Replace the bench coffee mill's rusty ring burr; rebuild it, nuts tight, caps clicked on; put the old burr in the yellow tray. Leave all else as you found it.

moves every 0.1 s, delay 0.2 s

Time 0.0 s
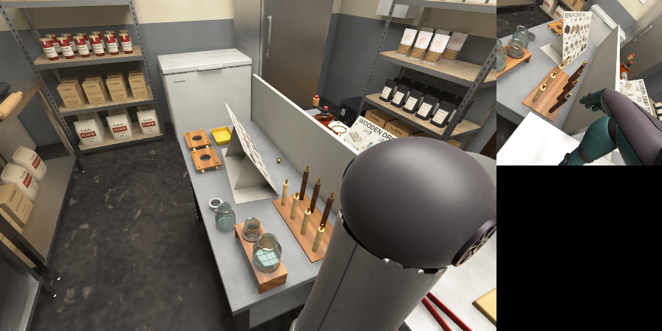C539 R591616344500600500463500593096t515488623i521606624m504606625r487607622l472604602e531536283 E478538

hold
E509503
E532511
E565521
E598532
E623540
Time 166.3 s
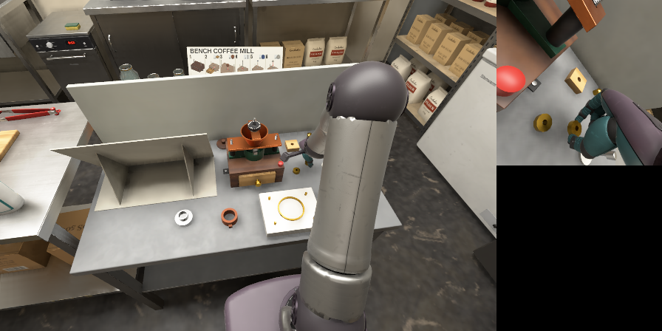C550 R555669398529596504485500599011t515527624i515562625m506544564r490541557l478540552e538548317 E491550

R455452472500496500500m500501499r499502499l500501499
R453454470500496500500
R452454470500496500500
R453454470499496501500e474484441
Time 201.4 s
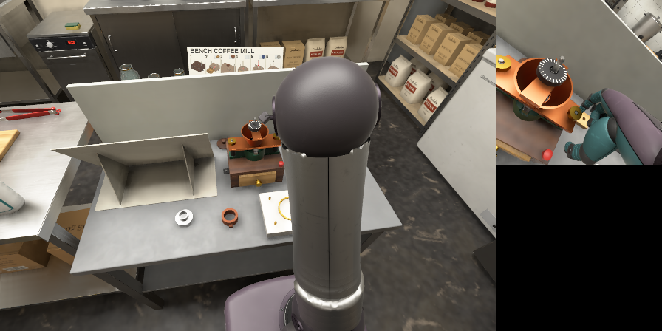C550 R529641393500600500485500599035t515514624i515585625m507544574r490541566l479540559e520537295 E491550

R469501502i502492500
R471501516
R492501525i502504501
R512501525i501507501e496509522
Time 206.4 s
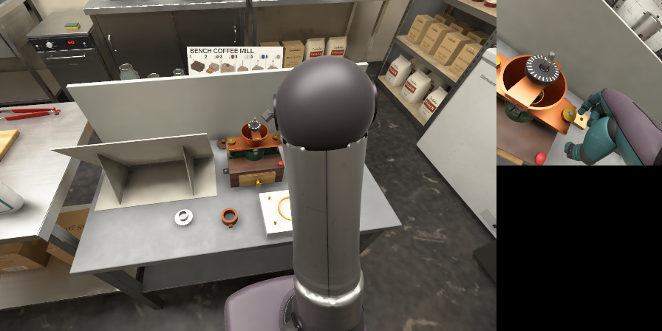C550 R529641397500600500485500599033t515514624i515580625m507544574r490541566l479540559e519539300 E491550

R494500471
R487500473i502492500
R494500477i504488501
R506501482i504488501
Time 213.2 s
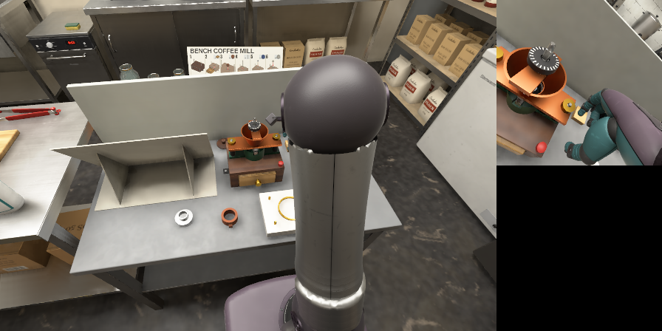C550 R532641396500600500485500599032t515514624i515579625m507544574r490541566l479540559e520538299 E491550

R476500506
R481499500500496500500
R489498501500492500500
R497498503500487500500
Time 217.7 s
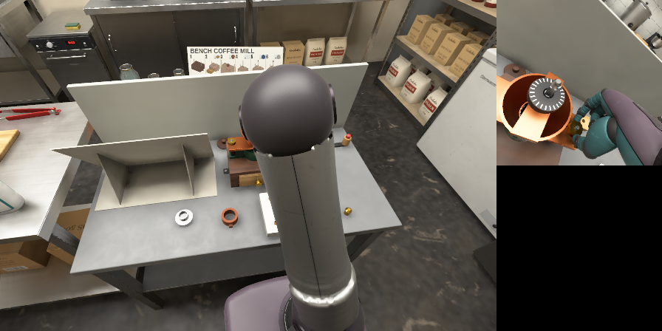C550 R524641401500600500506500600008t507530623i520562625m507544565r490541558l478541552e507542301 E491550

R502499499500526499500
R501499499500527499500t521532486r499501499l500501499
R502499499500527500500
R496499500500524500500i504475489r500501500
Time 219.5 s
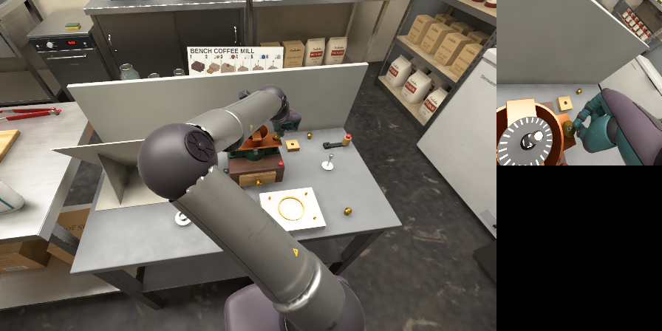C550 R527640401501600500558499582000t511548618i517553623m507545563r490543556l478542551e477560300 E491550

R500500499i504481490
R501499499500500500500t506511493i504482490
hold
Rt506511493i505484491
Rt507510493
hold
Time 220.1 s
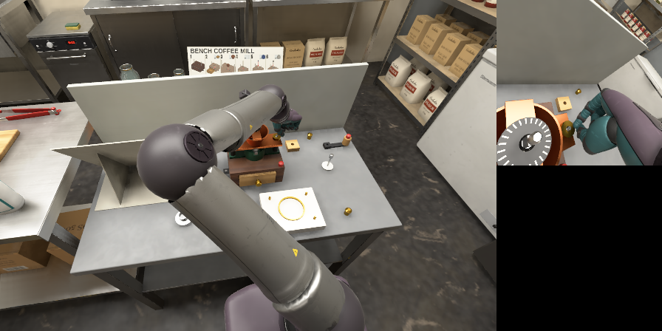C550 R527640401502600501558498581000t510547617i517551622m507545563r490543556l478542551e477560300 E491550

Rt505504497i504492496m500500502r500500501l501499501
Rt504486503i502510503m500500504r500499502l501498504
Rt503469506i500528506m500500507r500496506l501499505
Rt501466506i499532506m499500508r500498505l500498505
Rt500475504i498523503r500499504l500499503
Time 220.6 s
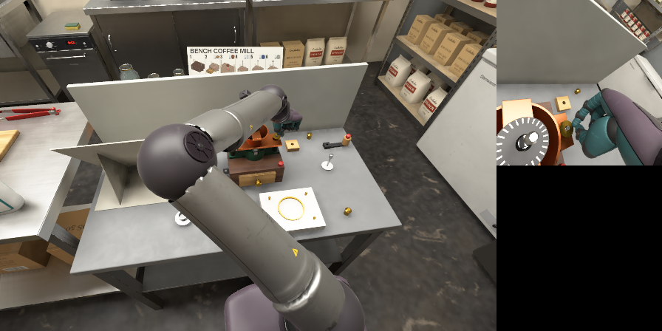C550 R527639400502600500558498581000t513541618i520554623m507545565r490542558l479541553e477560300 E491550

Rt501490501i498507499m500499505r500500502
Rt501499501m500499503r500500502l500500502
Ri498498499r500500502
Rr500500502
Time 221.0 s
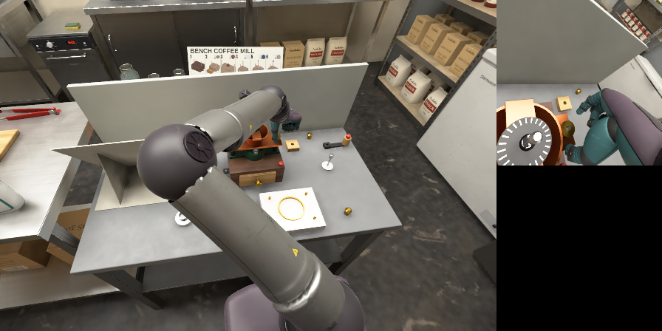C550 R527640401502600500558498582036t514512623i517581627m506544574r490540563l478539557e477560300 E491550

Rt501501500r500500502l501500501
Rt501501500r500500502l501500501
Rt501501500i500499499
Ri499499499
Rt500501500
Rt500502501i499499500
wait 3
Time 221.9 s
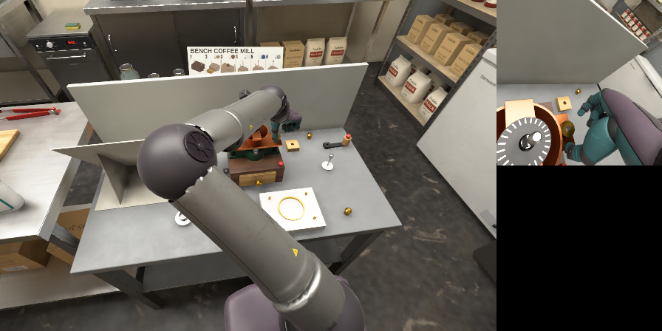C550 R527639401502600500558498581031t515515624i515578626m506544574r490540566l479540559e477560300 E491550

R495503500499494502500t500505500i500495500
R489505501499488502500t500503500i500496500
R490505501499483502500t501513498i502486498m500500498r500500498l500500499
R493502500500480501500t500505499i500494499m500500499r500500499l500499500
R497501500500478501500t501515497i502484496m500500498r500500498l500500499
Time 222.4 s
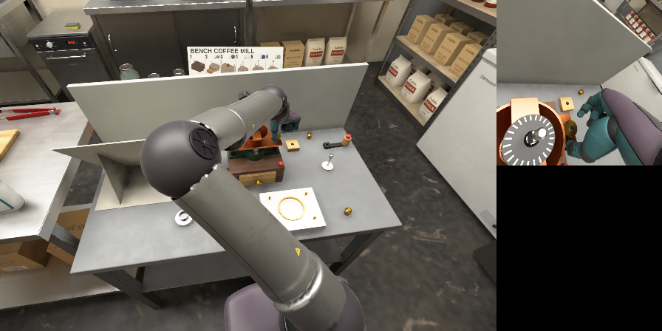C550 R525641401501600499551500586026t515519625i515575626m506544574r490540566l479540559e482556300 E491550

R499500499500477501500t500495501i499505501m500500501r500500501l500500501
R499500500500477501500i499507501
R499499499500477501500t499492501i499509501m500500502
R499499499500476501500t499496500i499504500
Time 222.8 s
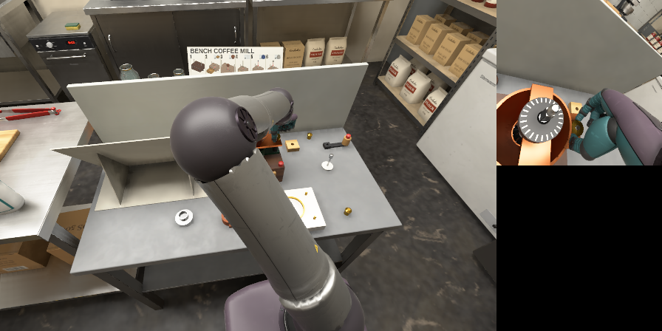C550 R523642401500600499528501596015t516525624i516568625m506544573r490540565l479539559e496547300 E491550

R499499499500476501500t500499500
R499499500500476500500
R499499500500477500500i500499500
R499499499500477500500
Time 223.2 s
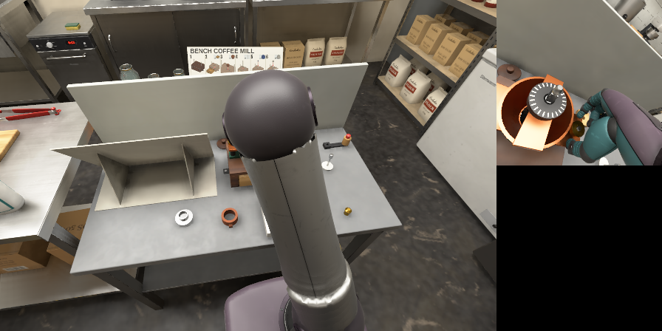C550 R523642401500600498504502600024t515520624i515574625m506544574r490540566l479539560e508542301 E491550

R499499499500477501500e525499508
R499500499500477501500
R499500500500477501500
R499500500500477501500
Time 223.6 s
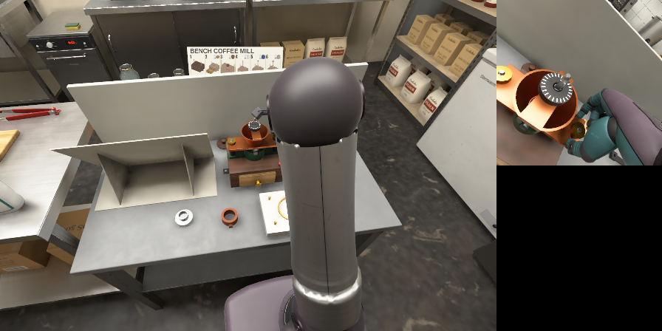C550 R522642401500600498474502596024t515520624i515574625m506543574r490540566l479539560e520541304 E491550

R499500499500476501500
R499501499500476501500
R499501499500477501500
R499501499500477501500
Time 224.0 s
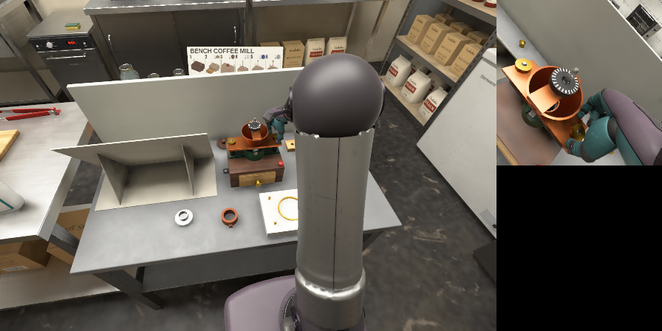C550 R522642401500600498448502586024t515520624i515573625m506543574r490540566l479539560e526542308 E491550

R499501499499478500500i500500501
R499501499499481500500
R499502499499486500500t499501500
R499502498499491500500t498502500
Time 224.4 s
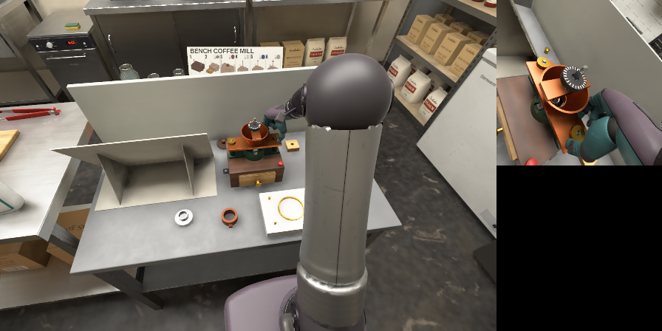C550 R521642401500600499430501571024t516519624i515573625m506543574r490540566l479539560e529544311 E491550

hold
Rt497503500i502501500
Rt496504499
Rt496505499
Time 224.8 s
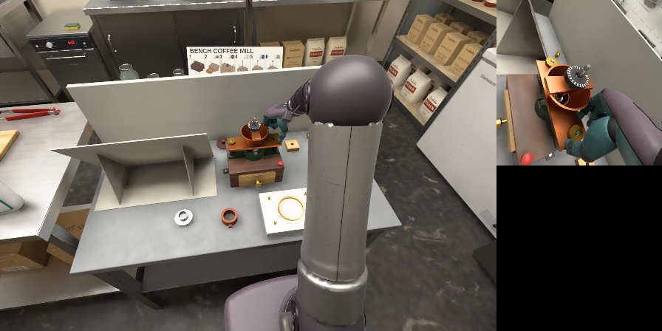C550 R521642402500600498421502562025t517518625i514573626m506543574r490540566l479539560e530545314 E491550

hold
R500501497501500500500t498505499i502499500
R503500495502501500500
R505499494503501499500t500505499
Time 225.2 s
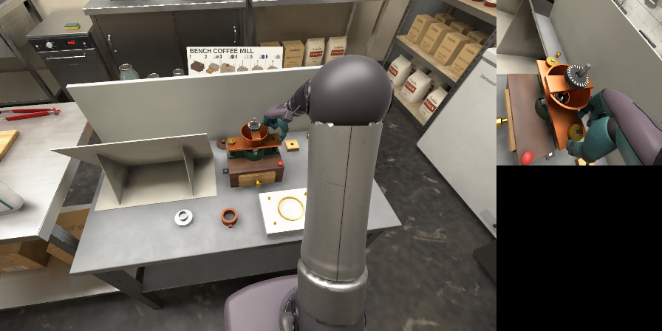C550 R521642402500600498421501562025t514519624i515574625m506544574r490540566l479539560e530545314 E491550

Rt500505500
R502499496t501503500i501498500
Rt501498501i501497501
hold
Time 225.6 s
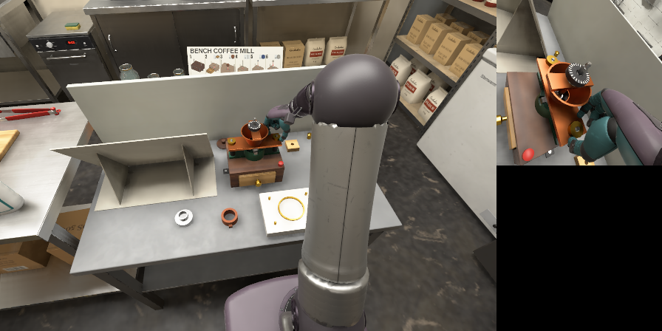C550 R523641401500600500422500563020t513524624i515575625m506544574r490540566l479539560e531544312 E491550

Rt501497500
Ri501498500
R500499498
R501498498500500500500i500500499
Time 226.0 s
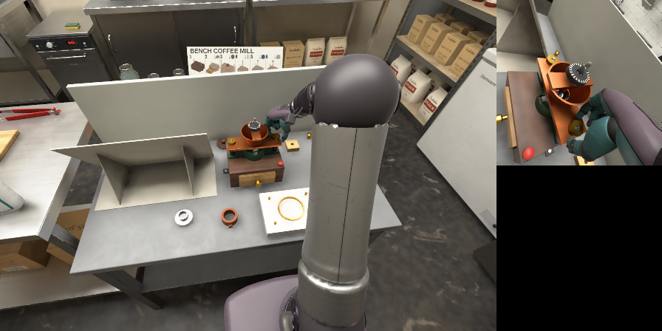C550 R523641401500600500422500563022t515521624i516572626m506544574r490540566l479539560e531544312 E491550

hold
R501498498
Ri500502500
hold
hold
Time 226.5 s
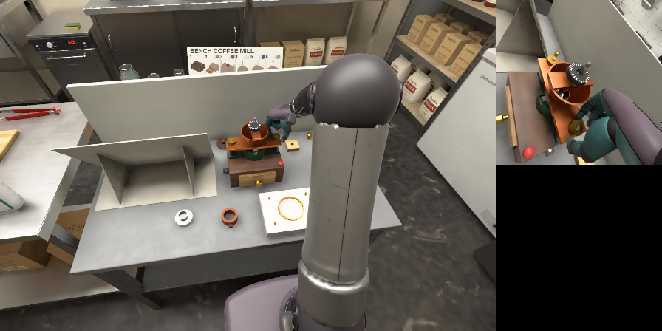C550 R524641400500600500422500563023t515521624i515573625m506544574r490540566l479539560e531544312 E491550

Ri499501500
hold
R499499499i499501500
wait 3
R500500500500500501500t500504500i500495500
R501500501
Rt500504500
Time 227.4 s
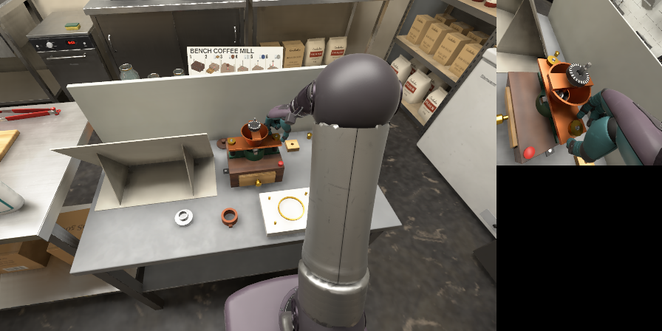C550 R523641400500600500422500563023t515521624i515573625m506544574r490540566l479539560e531544312 E491550

Rt500503500i500495500
Rt500503500i500495500
Rt500503500i500495500
Rt500504500i500495500
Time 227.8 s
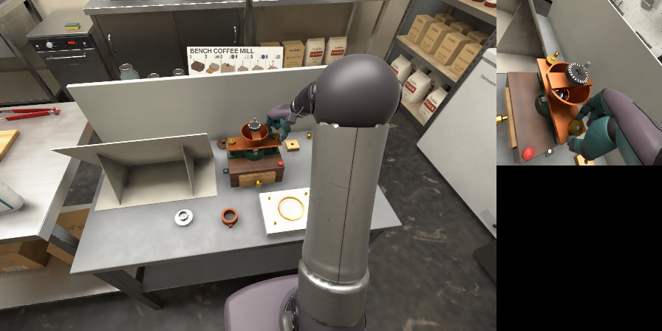C550 R523641401500600500422500563015t515525624i515568625m506543574r490540566l479539560e532544312 E491550

Rt501505499i501494498
Rt502517495i503483494m500500497r500500498l500500498
R501499499499502500500t503528490i505473488r500500497l501500497
R501499499499509500500t503531488i505470487m500500497
R501499499500516500500i505470487m500500497r500500497l501501497
R501499499501522500500t505530488m500500497r500500497
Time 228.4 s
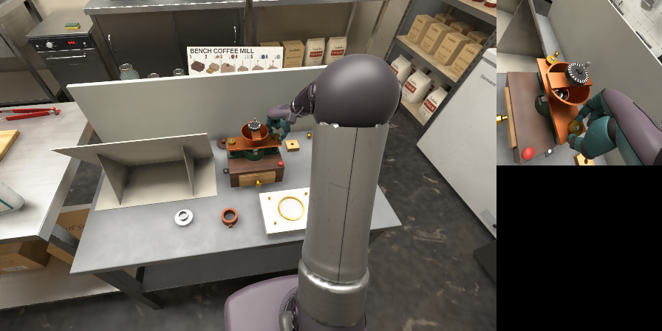C550 R523641401500600500423500564010t514528624i515563625m506544572r490540564l479539557e531544312 E491550

R501499499501524500500m500500497l500500498
R501499500500525500500t508530488m500500497r500500497l500500498e484494487
R501499500500526500500
R501499500500526500500t512531488m500500497r500501497l500501498
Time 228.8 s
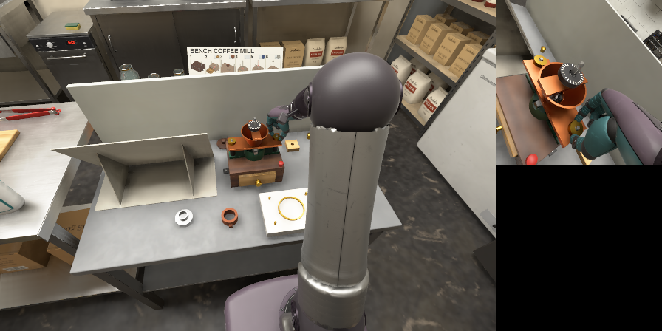C550 R523641401499600500440500580010t509529623i517563625m506544568r490540561l479540555e528541307 E491550

R502499500500526500500
R503499500500526499500t517531488i503472487m500500497l500501498
R503499500501526499500t518532487r500501499
R505499501501526499500
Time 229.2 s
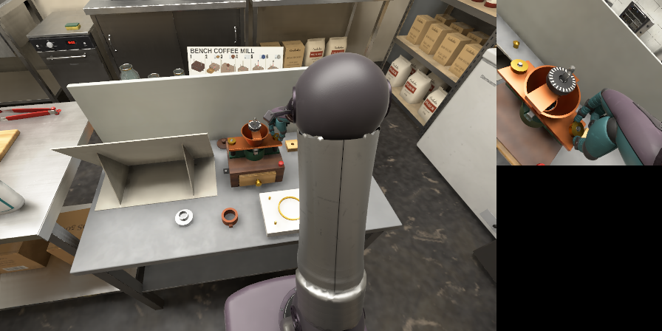C550 R523641401498600499466500594009t509528624i518561625m506544565r490541558l479541553e522540304 E491550

R506499501500526499500t511531487i503474488m500501499r499501499l500501499
R509499500500527499500t496518492i504476488r499501499
R509498497500526499500t494505498i503479489m500501499
R509498496500526499500t495509497i504476488r500501499e448517496
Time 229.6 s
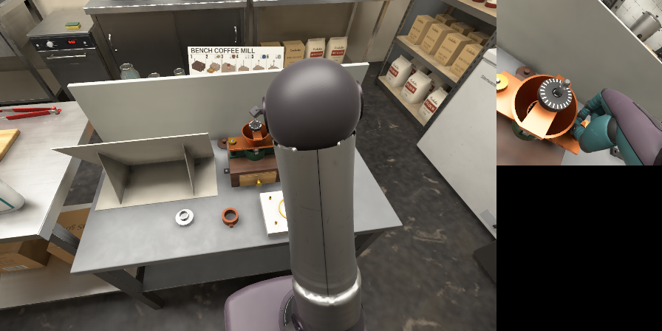C550 R522641401499600500495500600000t524550616i517555623m506544563r490542557l478542551e512541301 E491550

R510499496500526499500e445522497
R510499496500527499500e444527498
R510499496499527499500
R510499496499527498500t495510495
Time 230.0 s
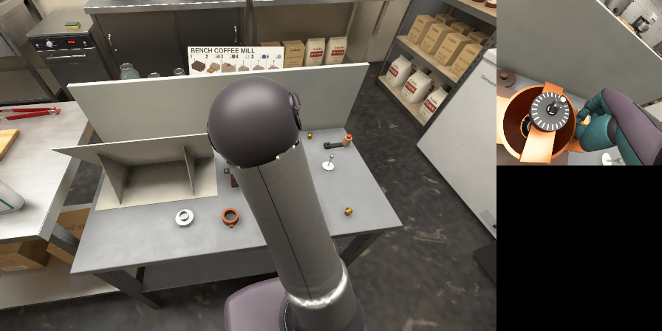C550 R522641401498600501524500597000t523549618i518554623m506545563r490543556l478542551e496547299 E491550

R510499495499523498500t492490507i498506502m500499512r500498510l501497509
hold
Rt492491506
Rt491493503i499501500
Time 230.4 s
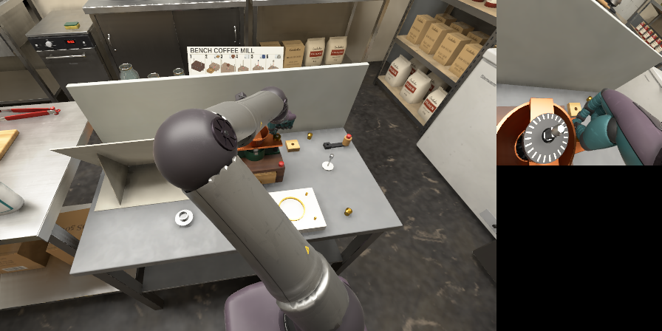C550 R523640402499600502550499587000t523550620i518555624m506543568r490541560l479540555e482557298 E491550

Rt491502498i502486495m500500499r500500499l500500499
R501500499500500500500t492513493i504474489m500500497r500500497l500500497
Rt493520488i505468484l501500497
R501499499t494520489i505470485m500500497r500500497l501501497
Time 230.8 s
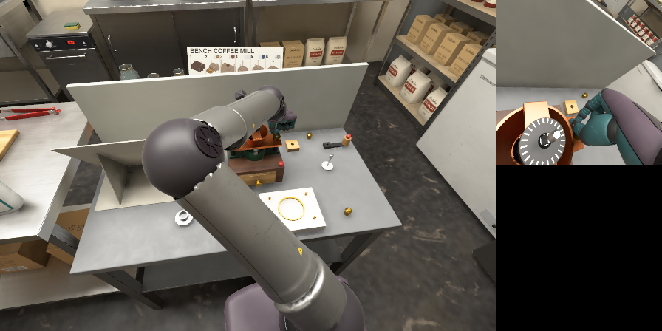C550 R523640402499600502553498585000t526549621i517560625m506544574r490541565l479539559e480557299 E491550

Rt495517490i504475487m500500497r500500497
Ri505475487m500500497l500500498
Rm500500497r500500497l500500498
Rt495515492i505477488m500500497l500500498
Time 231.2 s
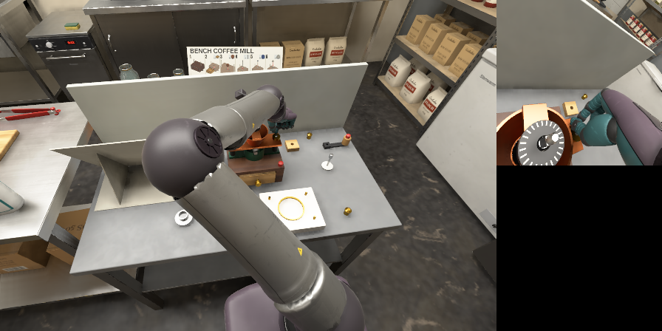C550 R523639403499600503553498585000t525552619i516555624m506544569r490541560l479540555e480557299 E491550

Rt491488504i499506502m500500506r500500506l500499505
Rt492489503i499503501m500499506r500500506l500499505
Rt492486503i499506502
Rt494478503i498513502r500500502
Rt496471503i498519502m500500501l500500501
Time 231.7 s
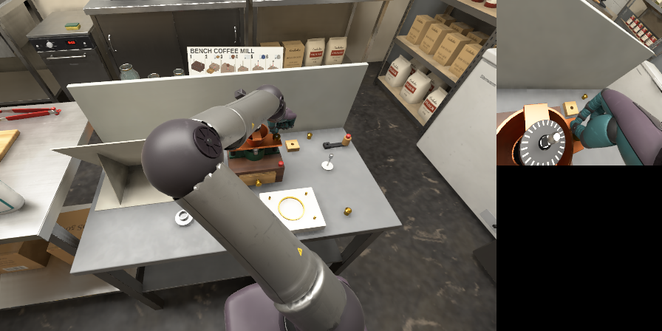C550 R523639403499600503553498585000t520545621i516559625m507543573r490540565l478539559e480557299 E491550

Rt497471502i499519500
Rt497473502
hold
Rt500493500i500501500
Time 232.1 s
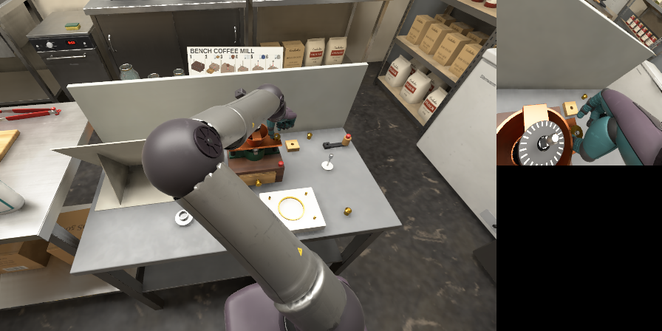C550 R523640403499600503553498585029t515517624i514579626m507543574r490540566l478539560e480557299 E491550

hold
Rt501500500i500499500
hold
Rt502501501
Rt502502501i501499499
Rt502502501
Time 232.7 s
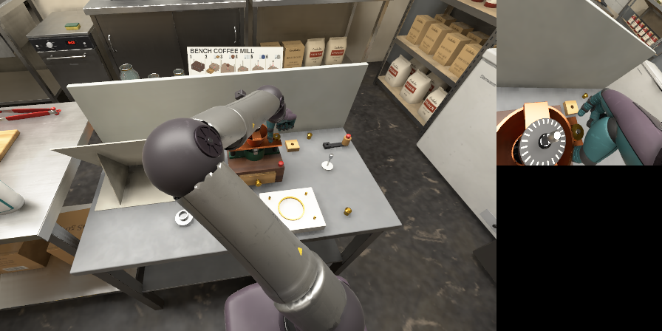C550 R523640402499600502553499585033t514513624i515578625m507543574r490540566l478539560e480557299 E491550

Rt503503501
R501500499500499500500t502505500i500495500
R501500499500495500500
R501500499500489500500t501505499
R502500499500483500500t500505499i500496500
R503500498500479500500t501516497i502486497m500500498r500500498l501501498
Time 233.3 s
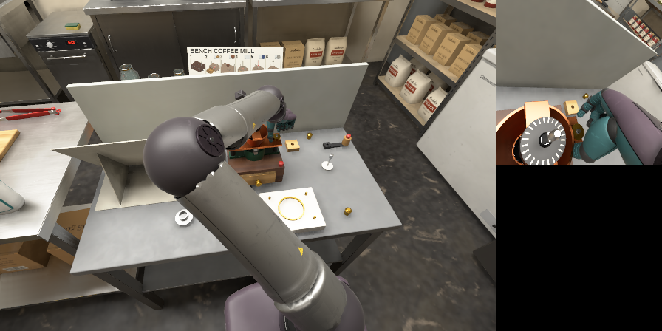C550 R523640402499600502550499587026t515517625i515574625m507543574r490540566l478539560e483555299 E491550

R503500498500477500500t502526493i503475493m500500497r500500497
R502499498500476500500t500497501i500504501m500500501r500500501l501500500
R502498500501476500500t499492502i498512503r500500502l500500501
R503499500501476500500t498491502i498515503m500500502
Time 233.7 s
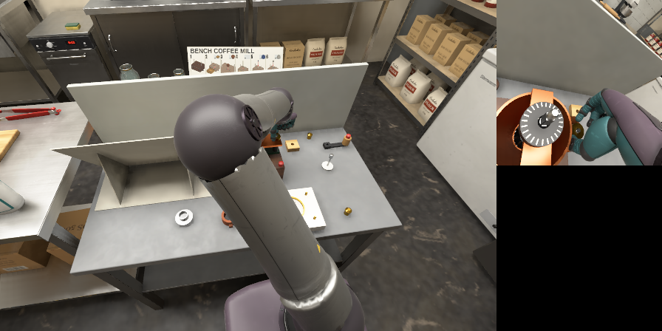C550 R523641402499600501528499596009t516527623i517561623m507543572r490540564l479540558e498546300 E491550

R502499499500476500500i499506500l500500501
R501498498500475500500t500499500i500501500
R501498498500475500500t500501499
R502499498501475500500i500499500
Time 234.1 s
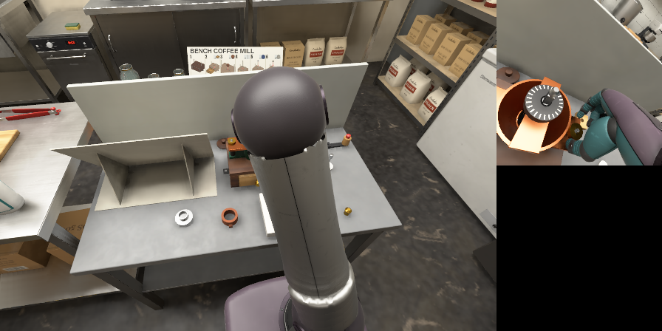C550 R523641402499600501500499600025t515519625i515575626m507543574r490540566l479539559e514541301 E491550

R502499499501476500500e526499508
R502500499500476500500
R501500499500475500500
R501500498500475500500
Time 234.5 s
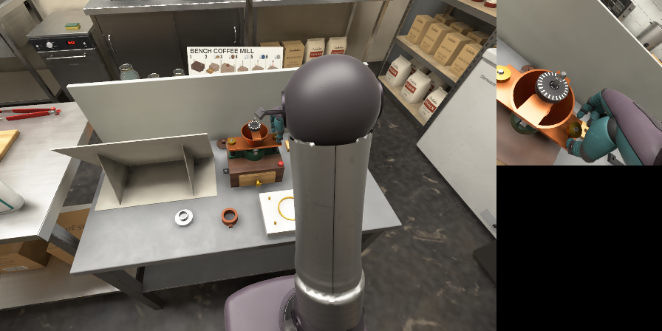C550 R523641402499600501471499596023t515520624i515574626m507543574r490540566l479539560e523540304 E491550

R502499498500475500500
R502500498500476500500
R502500499500476500500
R501500499500478500500
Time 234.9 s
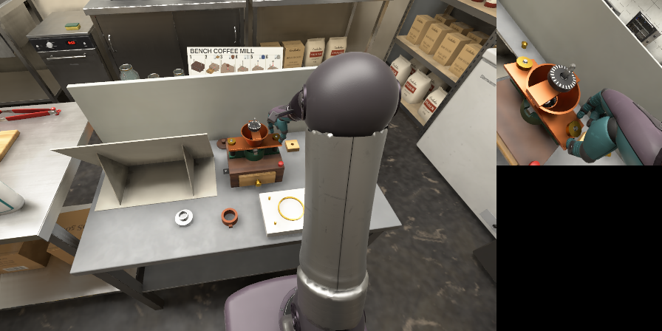C550 R524641401500600500445500583023t515520624i515574626m507543574r490540566l479539560e529541308 E491550

R501500499500481500500
R501500498500486500500
hold
hold
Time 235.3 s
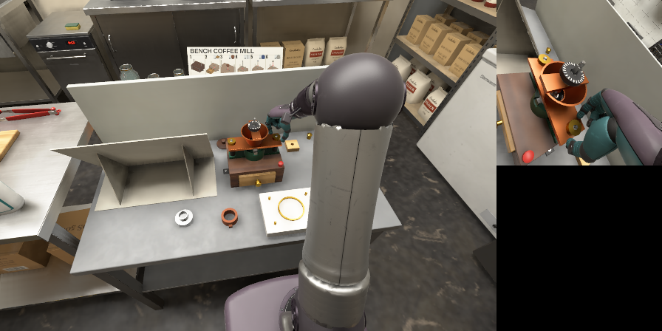C550 R524641401500600500426500567023t515520624i515574626m507543574r490540566l479539560e532544311 E491550

hold
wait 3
R501499499500499500500
hold
hold
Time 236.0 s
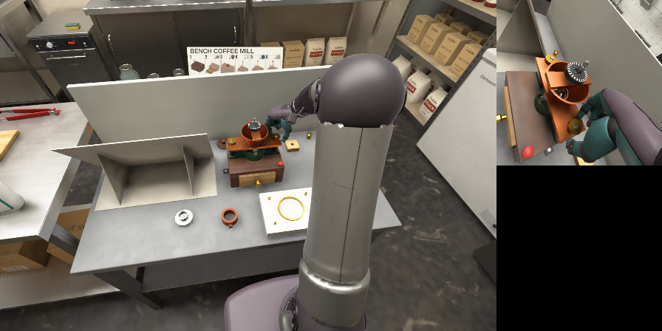C550 R524641401500600500423500564023t515520624i515574626m507543574r490540566l479539560e533544312 E491550

hold
R500500500t500504500i500494500
R499500500
Ri500494500
Rt500504500i500494500
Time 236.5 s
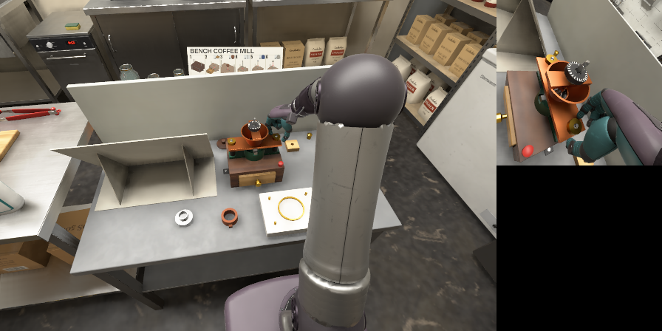C550 R524641401500600500422500563021t515521624i515571626m507543574r490540566l479539560e533544312 E491550

Ri500494500
Rt500503500i501494500
Rt500504500i500499499
hold
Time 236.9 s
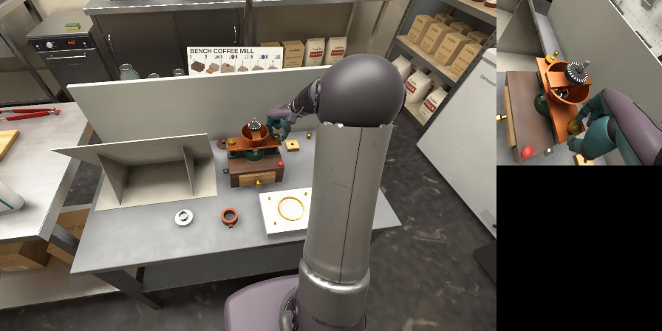C550 R524641401500600500422500563014t515526624i515565626m507543574r490540566l479539560e533544312 E491550

Rt501510498i502485496m500500499r500500499l500500499
R501499499499502501500t502521493i504473491m500500497r500500497l500500497
R501499499499509501500t502522493i505472490l501500497
R501499499500516500500t503522492m500500497r500500497
R501499498500522500500t503526491i505471488m500500497r500500497l501501498
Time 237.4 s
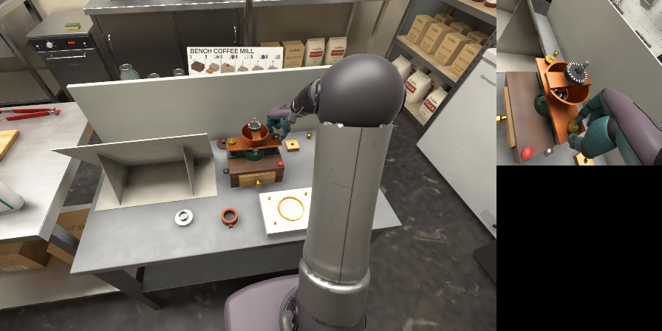C550 R524641401499600499424500565010t514528624i515563626m507543572r490540564l479539557e533544312 E491550

R501499498500525500500t504528489i502469485m500500497l500500498
R500499498500525500500t506529488i502467484m500500497r500500497l500500498
R501499499500526500500t509530488m500500497r500500497l500500498
R502499499500526500500t511530489i504468485m500500497l500501498
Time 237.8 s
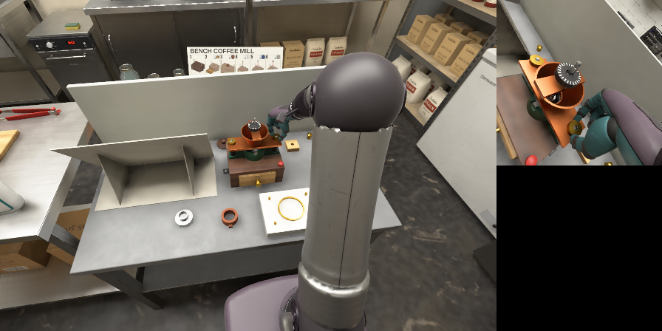C550 R524641401499600500444500583010t510529623i517563626m507543568r490540561l479540555e530541307 E491550

R499499498500525500500m500500497r500501497l500501498e477497488
R499499497500525499500
R498499497500525499500t512529488m500501498l500501498
R499499497500526500500r499501499
